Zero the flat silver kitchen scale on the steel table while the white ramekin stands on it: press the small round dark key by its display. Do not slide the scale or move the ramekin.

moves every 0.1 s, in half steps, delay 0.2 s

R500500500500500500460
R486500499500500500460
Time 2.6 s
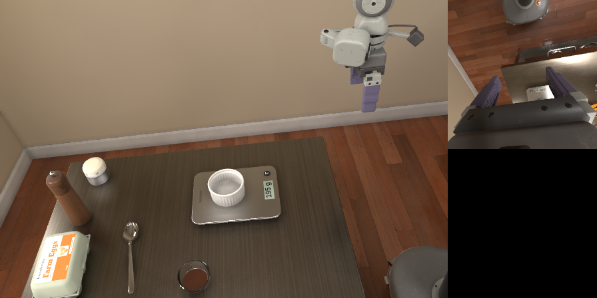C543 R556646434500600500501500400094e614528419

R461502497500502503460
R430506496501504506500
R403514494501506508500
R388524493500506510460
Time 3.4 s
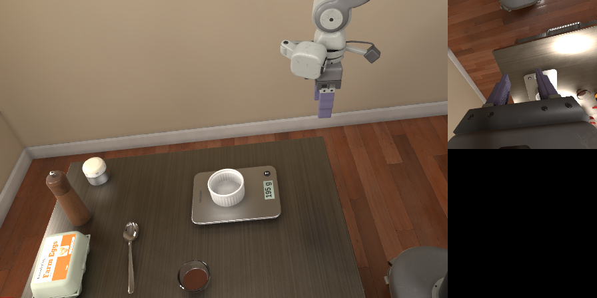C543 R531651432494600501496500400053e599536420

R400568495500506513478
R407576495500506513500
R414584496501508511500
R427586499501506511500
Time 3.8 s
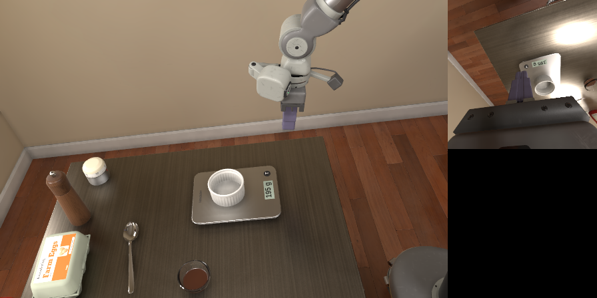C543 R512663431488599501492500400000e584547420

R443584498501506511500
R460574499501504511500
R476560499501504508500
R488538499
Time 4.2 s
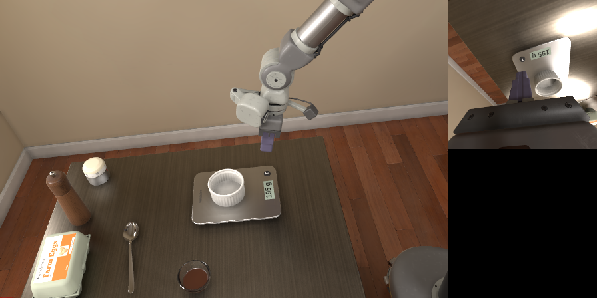C543 R499678431483598502488500401000e572562420

R497518500
R500504500
hold
hold
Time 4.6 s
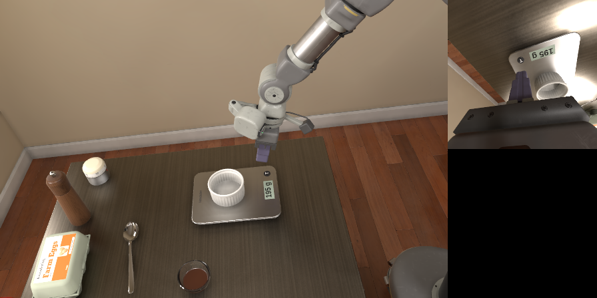C543 R496685431480598503486500401000e568568420

R497520500
R497538500
R497554500
R497552500499500502500
R500542500
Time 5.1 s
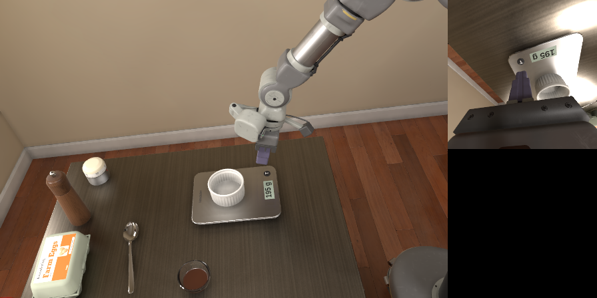C543 R496689431480598503486500401000e566571420

R500530500
R500522500
R500518500
R500512500
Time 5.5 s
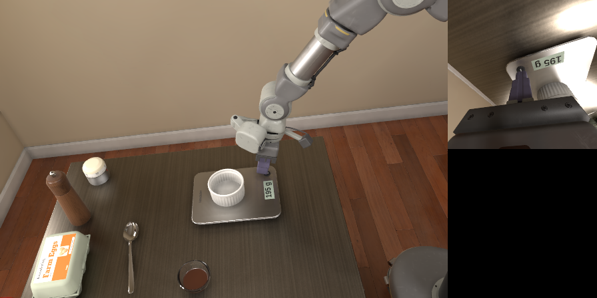C543 R496697431479598502486499401000e564577421

hold
hold
R500490500
R503468500500500500540
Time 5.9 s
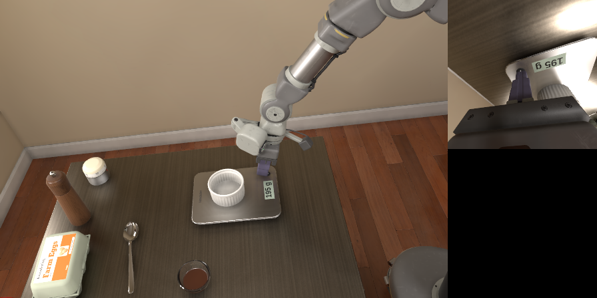C543 R496698431479598502486499401000e563578421

R508432499500500500540
R517406498502500501540
R531396496500500500540
R548402494500500500540
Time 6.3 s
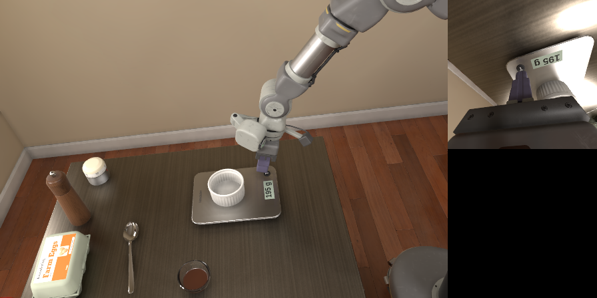C543 R496693430479598502486499401000e565573421

R560418491500500500540
R566434491501500498540
R559456490500500497537
R546472493
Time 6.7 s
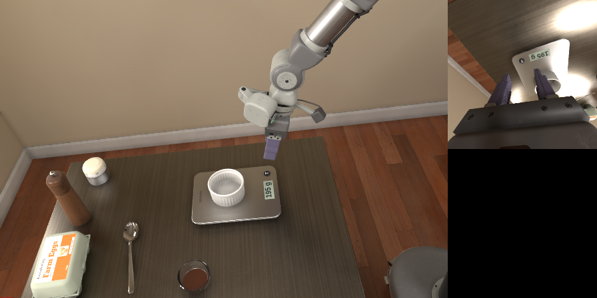C543 R503675430478598503486500401057e575557419

R528486497
hold
hold
hold
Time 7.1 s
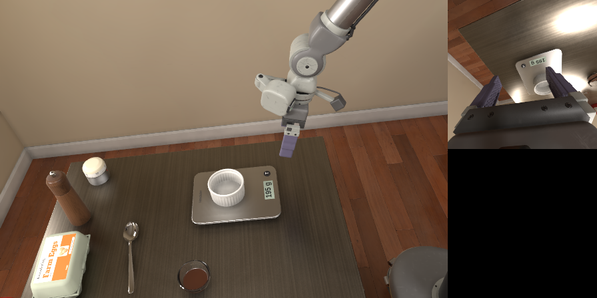C543 R512668428479598503487500401094e582549418

hold
hold
hold
hold
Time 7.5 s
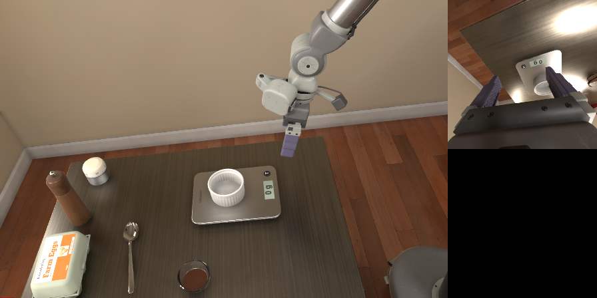C543 R513668428479598503486500401094e582549418

hold
hold
hold
hold
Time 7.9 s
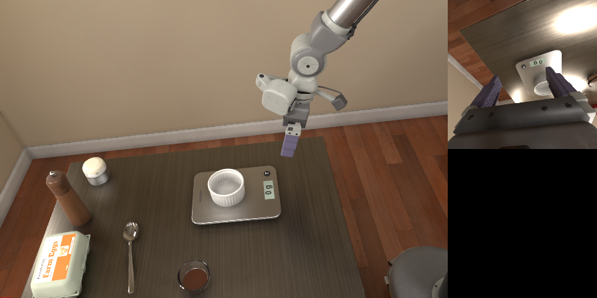C543 R513668428479598503486500401094e582549418

hold
hold
hold
hold
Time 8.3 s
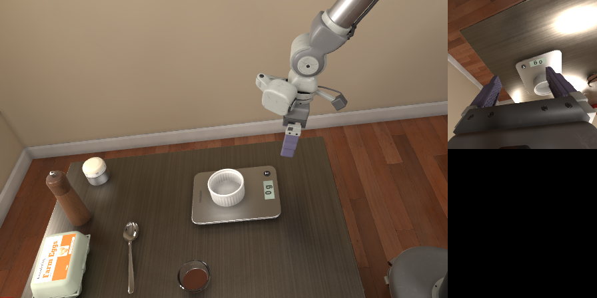C543 R513668428479598503486500401094e582549418

done
